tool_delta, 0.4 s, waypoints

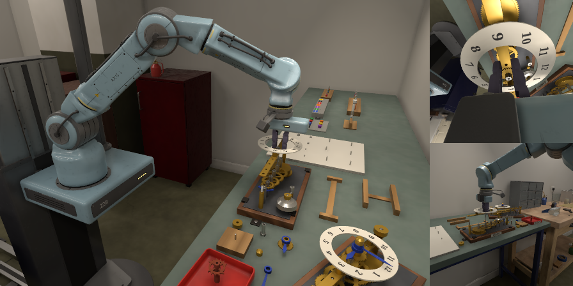R 177 330 720, 0 100 -1, 90 0 -43, 16. Base. Camera 461, 0 41 91, 100 0 0

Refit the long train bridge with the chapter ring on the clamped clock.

R500499510500500500484
